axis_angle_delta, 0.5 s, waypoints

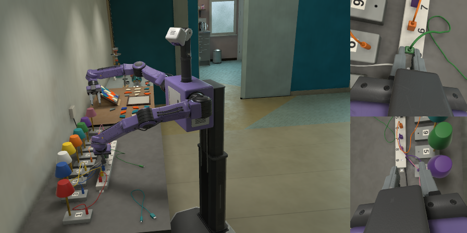R 527 -466 1117, 6 64 -77, 99 -15 -5, 40. L 548 -115 886, -19 -63 -76, -96 29 0, 16. Base. Camera 716 1592 1757, -32 -88 -36, -93 36 -4

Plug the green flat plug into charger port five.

right position: 0.0 0.0 0.0; rotation: 0.23 -0.68 0.70 0.1
left position: 0.1 0.0 -0.4; rotation: 0.51 -0.35 -0.79 0.4; gripper: 0.0
